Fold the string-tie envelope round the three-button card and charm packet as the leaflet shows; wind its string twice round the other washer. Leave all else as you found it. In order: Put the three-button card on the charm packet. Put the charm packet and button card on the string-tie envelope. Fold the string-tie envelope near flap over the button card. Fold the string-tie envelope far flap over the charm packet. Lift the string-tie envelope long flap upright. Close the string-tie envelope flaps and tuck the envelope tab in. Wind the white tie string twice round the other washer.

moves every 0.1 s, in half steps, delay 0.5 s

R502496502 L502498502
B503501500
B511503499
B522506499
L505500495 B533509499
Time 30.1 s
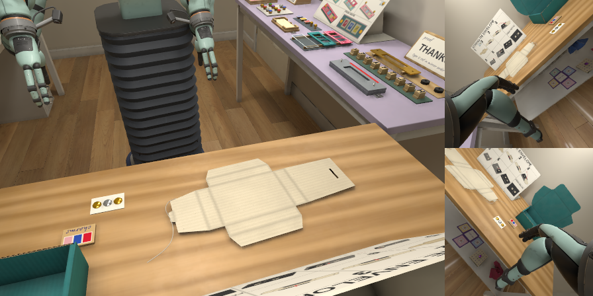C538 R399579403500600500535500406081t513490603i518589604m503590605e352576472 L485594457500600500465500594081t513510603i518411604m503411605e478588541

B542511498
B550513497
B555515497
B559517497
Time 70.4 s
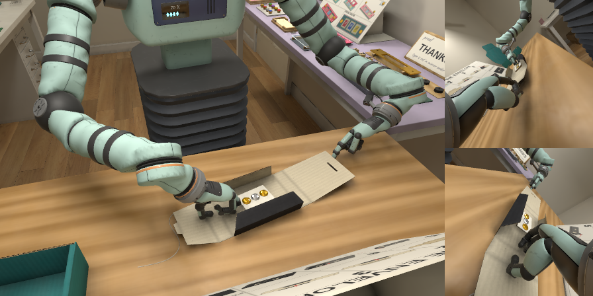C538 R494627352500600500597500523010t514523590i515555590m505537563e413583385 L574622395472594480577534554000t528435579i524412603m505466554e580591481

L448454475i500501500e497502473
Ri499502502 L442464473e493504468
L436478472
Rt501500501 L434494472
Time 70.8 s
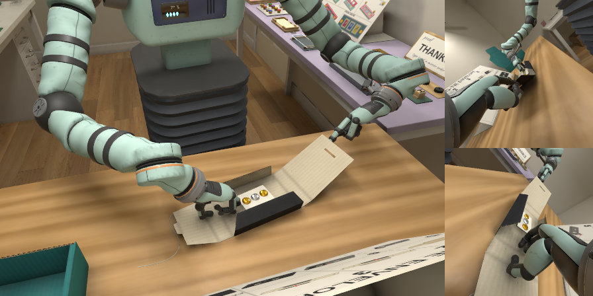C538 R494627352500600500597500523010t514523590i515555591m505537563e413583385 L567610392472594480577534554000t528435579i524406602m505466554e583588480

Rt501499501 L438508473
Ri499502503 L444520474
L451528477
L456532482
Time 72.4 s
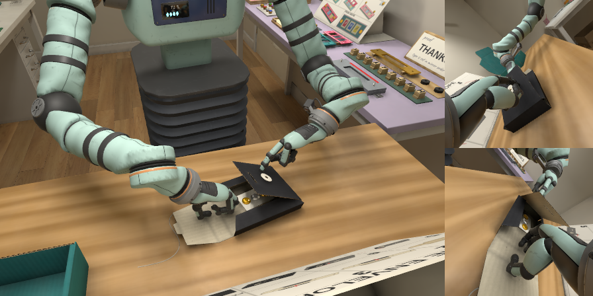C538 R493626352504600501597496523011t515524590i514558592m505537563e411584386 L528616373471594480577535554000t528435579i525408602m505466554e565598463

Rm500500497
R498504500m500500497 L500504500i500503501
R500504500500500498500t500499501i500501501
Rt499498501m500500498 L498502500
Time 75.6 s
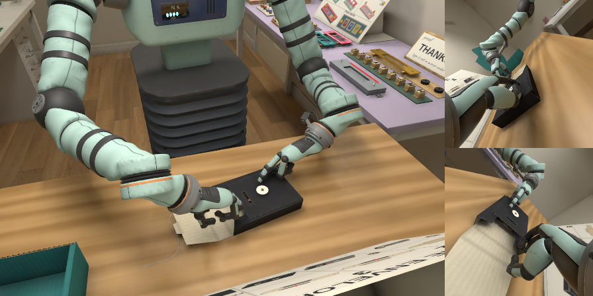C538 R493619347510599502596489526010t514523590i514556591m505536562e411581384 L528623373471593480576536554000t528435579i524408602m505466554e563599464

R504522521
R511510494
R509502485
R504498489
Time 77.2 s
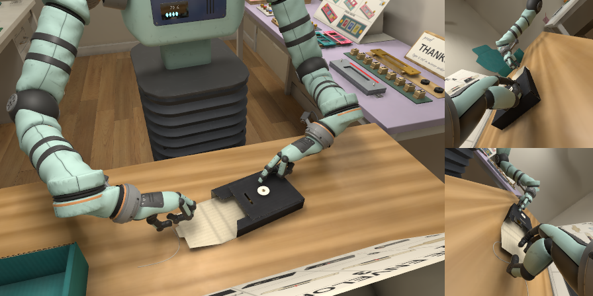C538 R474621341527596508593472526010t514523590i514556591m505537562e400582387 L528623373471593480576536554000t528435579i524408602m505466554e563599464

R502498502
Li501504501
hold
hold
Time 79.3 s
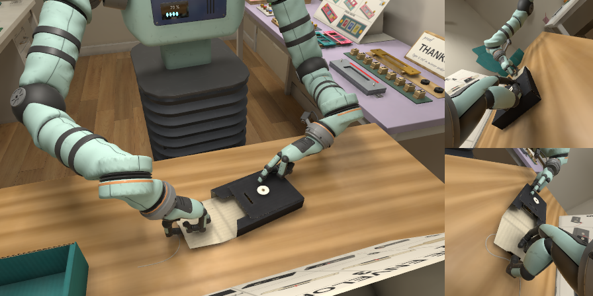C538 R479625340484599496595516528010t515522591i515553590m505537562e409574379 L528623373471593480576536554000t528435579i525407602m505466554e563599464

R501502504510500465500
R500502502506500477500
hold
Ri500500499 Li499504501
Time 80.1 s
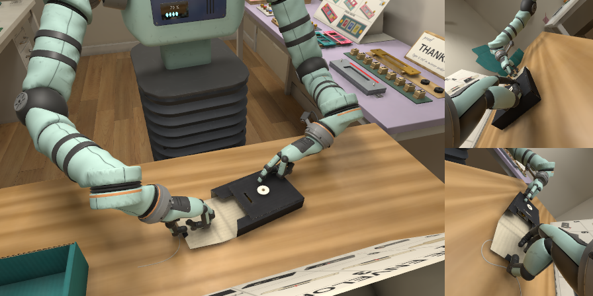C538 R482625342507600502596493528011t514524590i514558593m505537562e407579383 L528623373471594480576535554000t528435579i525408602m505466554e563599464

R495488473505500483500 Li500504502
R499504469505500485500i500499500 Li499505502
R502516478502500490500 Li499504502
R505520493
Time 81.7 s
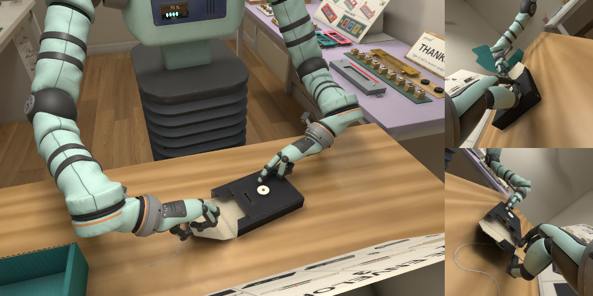C538 R489615338535593511589463527011t514522591i514556592m505537562e411580383 L528623373471593480576535554000t528435579i524408602m505466554e563599464

R552504527
R541512521
R531518518t500501500
R524522514
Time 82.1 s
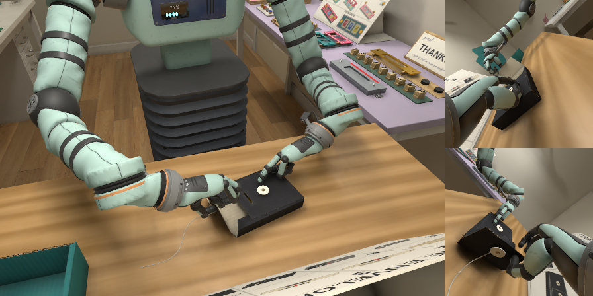C538 R500607344536593511589463526011t514523591i514556592m505537562e415579382 L528623373471594480576535554000t528435579i524408602m505466554e563599464

R518526511
R515528509
R507518505
Li499504502
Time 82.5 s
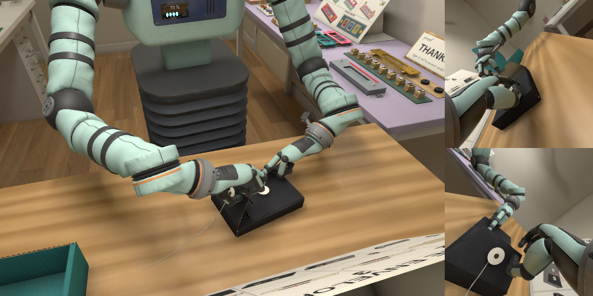C538 R511609349536593511589462527011t515523590i514556592m505537562e422581384 L528623373471594480576535554000t528435579i524408602m505466554e563599464

hold
hold
Li499504501
Li499503501
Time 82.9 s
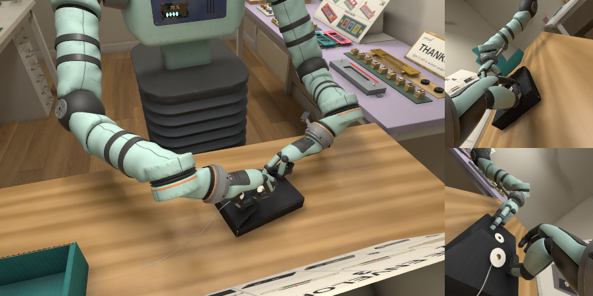C538 R515615351536593511589462526010t515524590i514556592m505537562e425583385 L528623373471594480576535554000t528435579i524408602m505466554e563599464

R498498502t499499501 Li499504501
hold
hold
hold
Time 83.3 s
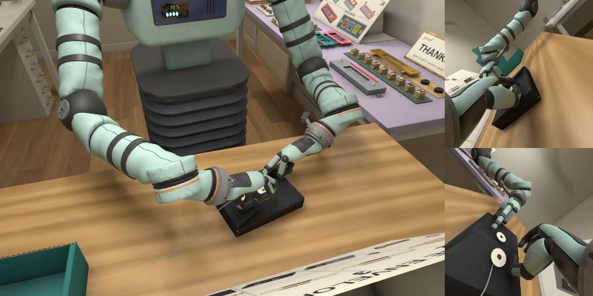C538 R515616351536593511589462526010t515524590i514556592m505537562e425583385 L528623373471593480576535554000t528435579i524407602m505466554e563599464

Rt500499500 L502500502
L504500503
Li500505502
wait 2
L503500505
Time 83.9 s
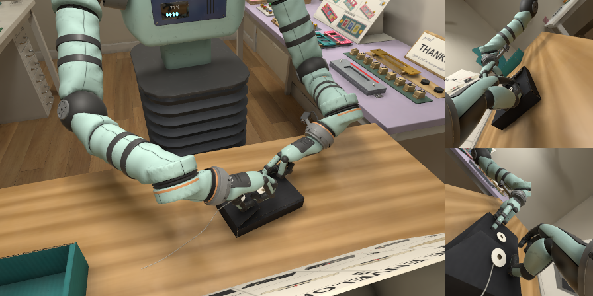C538 R515616351536593511589462526010t514524591i514556592m505537562e425583385 L528623373471594480576535554000t528435579i524407602m505466554e563599464

hold
Rt501499500 Li499506502
L502500502
hold
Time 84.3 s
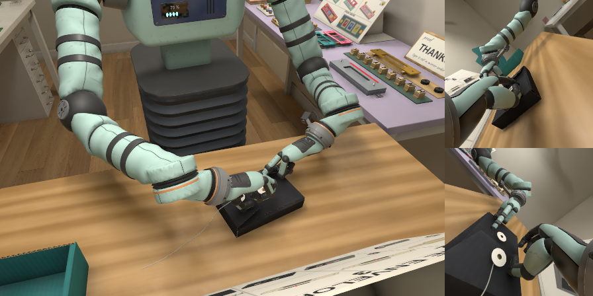C538 R515616351536593511589462526010t514523591i514556592m505537562e425583385 L529623373471594480576535554000t528435579i524407602m505466554e563599464

Li499506502
hold
R500502502
R500508502
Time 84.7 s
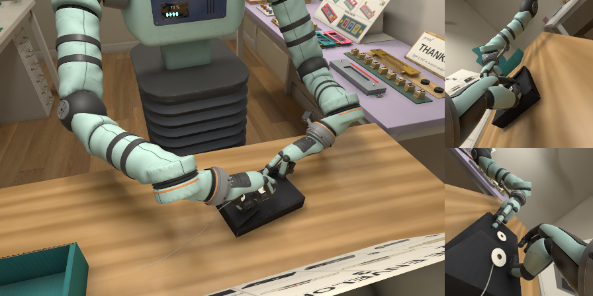C538 R515616351536593511589462526011t514523591i514556592m505537562e425583385 L529623373471594480576535554000t528435579i524407602m505466554e563599465

R500510502 Li499507502
R500508502
R500506502t500499500
hold
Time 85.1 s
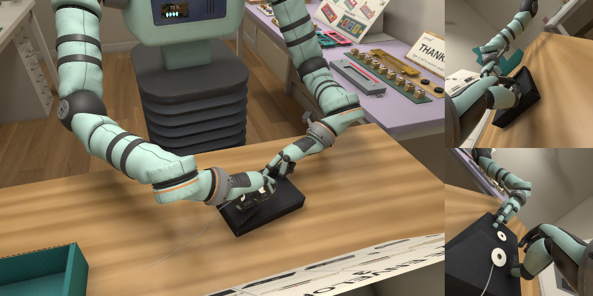C538 R515616351536593511589462526011t515523590i514556592m505537562e425583386 L529623374471594480576535554000t528435579i524407602m505466554e563599465

hold
R498490502502502500500t499495501i500503500 L502490502i500506502
R494478501504508501500t498491501i499507500 L504478503
R484480501508528503500t499492501 L513464504503496496500
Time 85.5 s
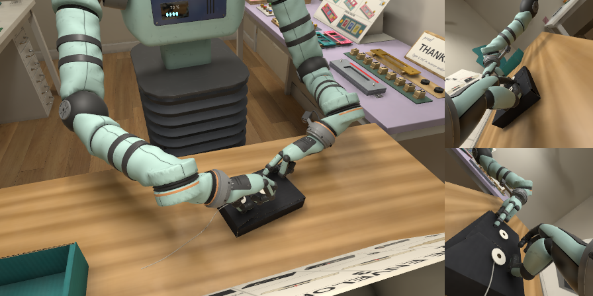C538 R515617351536593511589462527010t515524590i514556592m505537562e426583386 L529623374471594480576535554000t528435579i524408602m505466554e563599465

R473488501513546506500t500496500 L528458511505490495500i500498499e521488506
R469494503517552509500 L555462520509480494500i500495498e531486518
R469498503517552509500t500501500e458518521 L579470524512472492500e542482528
R469500501517552509500e466518522 L589476526514470490500i500497499e543478530
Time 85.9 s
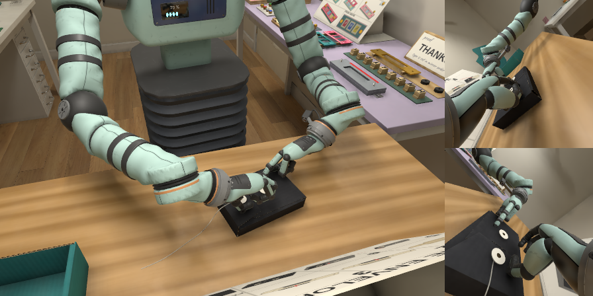C538 R515616351535593511590463523016t514519591i514559592m505537562e424583385 L530621374471594480576535554000t528435579i524412603m505466554e565599464

R470500499518554511500e472516521 L591476524514470490500
R469500501518554511500e482516523 L589476524514470490500
R469500501516552511500e490518525 L587474524514470488500
R469500501516552511500e499520526 L585474523514468488500
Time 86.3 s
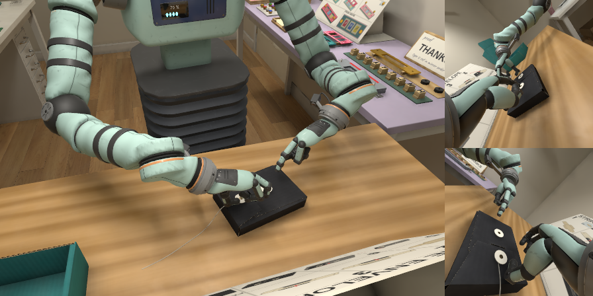C538 R508615351532594509594469484022t514515591i513563592m505537562e412587389 L542613377479596483569527567000t528435579i524409602m505466554e572596469

R469500501516554511500 L583476523514468488500
R472502499516554511500 L584474521514470490500
R476508500516550511500 L578476518512472490500
R482514501511536508500 L547484510507482493500
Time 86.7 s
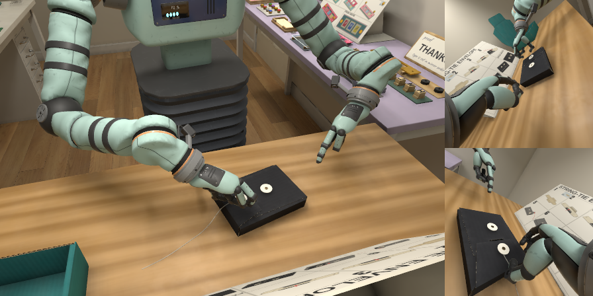C538 R501615350528596509581482445021t513516591i513563592m505537562e407591395 L563608383490599490553514584000t528435579i524408602m505466554e581589475

R486520502505520505500 L513492504
R491526503504508503500
R494530501
R496532501
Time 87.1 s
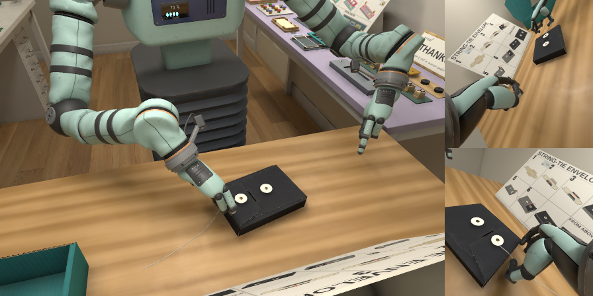C538 R495616350525596511553496415021t513516591i513563592m505537562e410595400 L581604387498600499532502595000t528435579i524408602m505466554e590581479

R498530502
R500518502
hold
hold
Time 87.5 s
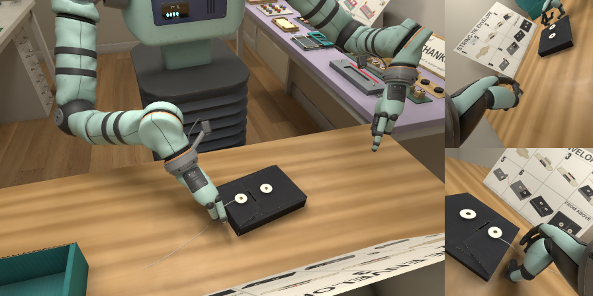C538 R493622350523596512545500411021t513516591i513563592m505537562e410597403 L584603388499600500530501595000t528435579i524408602m505466554e590580479

hold
Lt500501502
Lt499513513i497500501m500500501
Lt495537526i493501502m500499504
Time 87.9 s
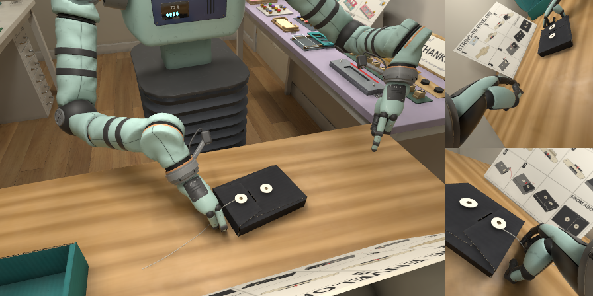C538 R493627350523597512545500411021t513516591i514563592m505537562e410598404 L583603388500600499530501595000t528435579i524408602m505466554e590580479

Lt489559524i491503502m501500505
Lt489557512m501498507
Rt500499500 Lt490542500i496503501
Lt494524495i498501500m500498503
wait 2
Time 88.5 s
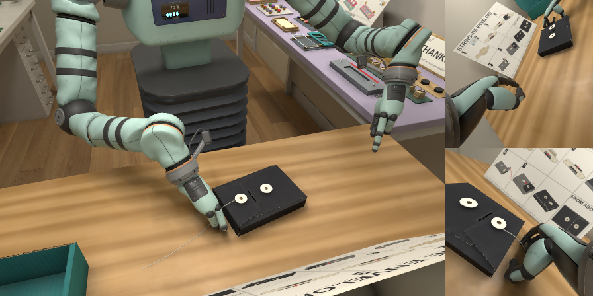C538 R493627350523597512545500411021t513516591i514563591m505537562e410598404 L583603388500600500530501595007t525456599i519408603m505466556e590580479

Rt501505500i501495500 Lt499494500i499505501
Lt500489497i500509496
Lt500485492i500511491
Ri500495500 Lt500486487i500509488
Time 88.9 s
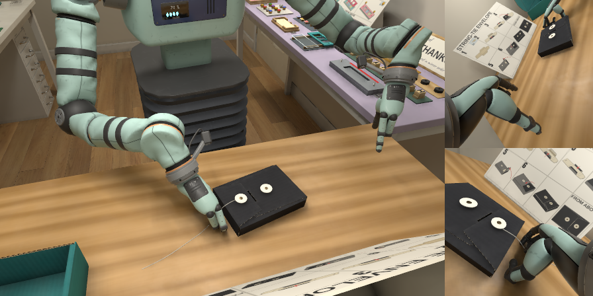C538 R493627350523597512545500411021t514516590i514563591m505537562e410598404 L583603388499600500530501595057t514508604i513412604m505464562e590580479

Rt500502500 Lt500489490i500509489
Rt500502500i500496500 Lt500491494i500510494
Rt500503500i501496500 Lt501492498i501510497
Rt500504500i501496500 Li501505499
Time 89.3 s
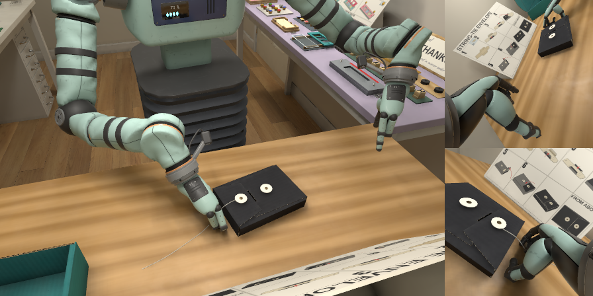C538 R493627350523597512545500411016t514519590i514558591m505537562e410598404 L583603388500600500530501595046t513501602i513422605m505463562e590580479

Rt500504501i500496501 Lt500497500i500505500
Rt500504501i500496501
Rt500504500i500495500
Ri501495500 Lt500499500i500502500
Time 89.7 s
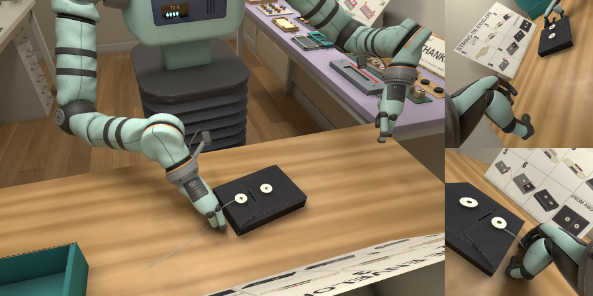C538 R493627350523597512545500411011t515521590i515554591m505537562e410598404 L583603388500600500530501595025t513487591i513435592m505463562e590580479

Rt500503500i501495500 Lt500498500i500501500
Ri501496500
Rt499504501i500497500 Lt500499499i500503499m500500499
Lt501499500i500501500m500500501
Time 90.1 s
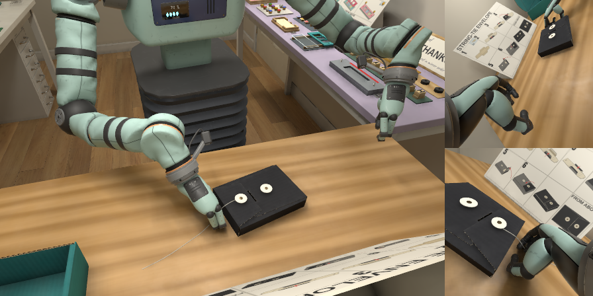C538 R493627350523597512545500411005t515526591i515549592m505537562e410598404 L583603388500600500530501595017t514482591i514441592m505463562e590580479

Rt500504500 Li500501500m499500500
Rt500504500 Li500499500m500500501
R496488499t500504500 Li500499500
R494466499t500504500
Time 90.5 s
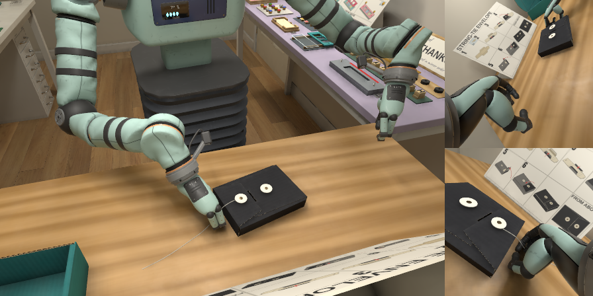C538 R493627350523597512545500411000t515529590i516543592m505537562e410598404 L583603388500600500530501595015t513480591i514442592m505463562e590580479

R491456506t500500499i500498499
R488460522500498500500t500502498i501496497m500500498
R487472540500494502500i501495497m500500497
R486484558498492502500
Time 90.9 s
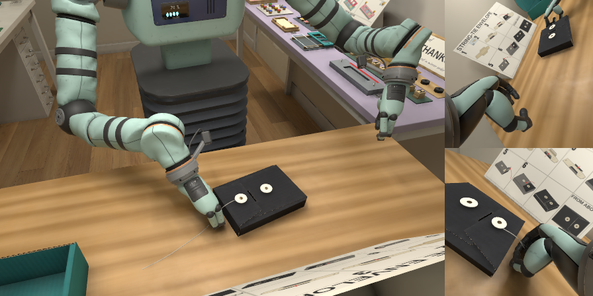C538 R493627350523597512545500411000t515533591i516543592m505537562e410598404 L583603388500600500530501595013t514479591i514443591m505464562e590580479

R490492569498492502500m500500497
R500496571499490504500
R516498568499490504500m500500497
R536498561500490502500
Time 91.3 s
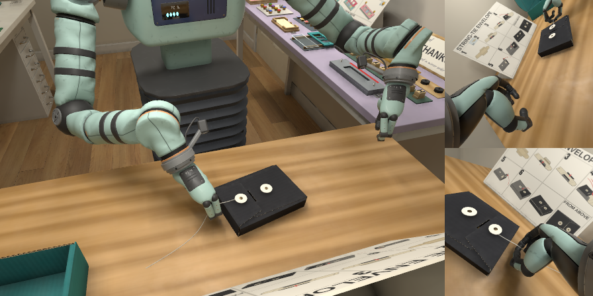C538 R491619353523597512546500411000t514533590i516542591m505537561e408598405 L583603388499600500530501595014t514479591i514443591m505464563e590580479

R549498555500490502500
R556498549500490502500
R562498541500492502500
R567498536498492502500e549492476
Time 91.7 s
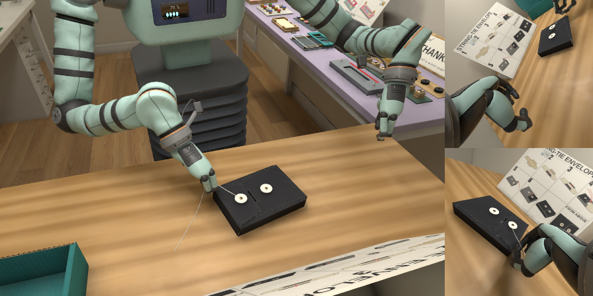C538 R491618368520597512552499415000t514533590i516542591m505537558e406601412 L583603388500600500530501595014t514479591i514443591m505464563e590580479

R570498531498490502500e543476451
R571498523500490502500e547468441
R572500517500490502500e551462442
R569502510498492502500e554468457
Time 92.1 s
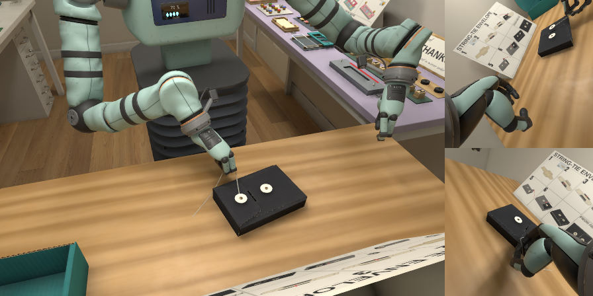C538 R502618379517598512558500419000t514533590i516542591m505537556e416603414 L583603388500600500530501595014t514479591i514443591m505464563e590580479

R564506503498494500500e555476477
R558512494
R549512484500498498500
R543512477
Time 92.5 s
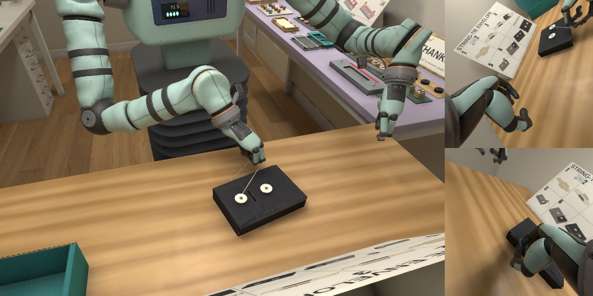C538 R518618386514598512564500423000t514533590i516542591m505537556e427597403 L583603388500600500530501595014t514479591i514443591m505464563e590580479

R536510468
R532506459
R528500454
R523494449
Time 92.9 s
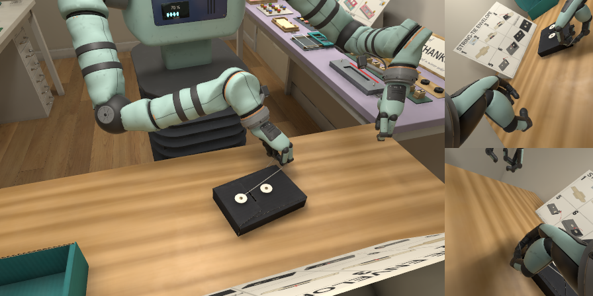C538 R533621385513599511567500426000t514533590i516542591m505537556e439592399 L584603388500600500530501595014t514479591i514443591m505464563e590580479

R523490449
R523490449
R523490449
R524492454e536454480
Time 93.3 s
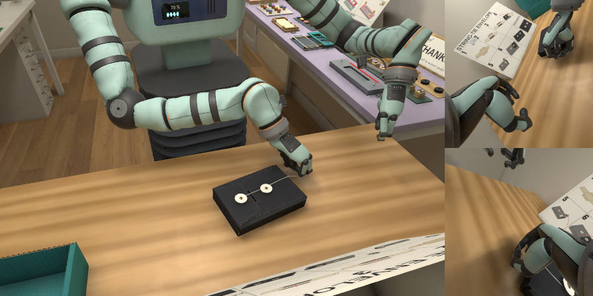C538 R541624378513599512567500426000t514533590i516542591m505537556e446587397 L584603388500600500530501595014t514479591i514443591m505464563e590580479

R528496458e542446481
R533502461e554442493
R535500472e558444504
R533490484i501498499e557448512
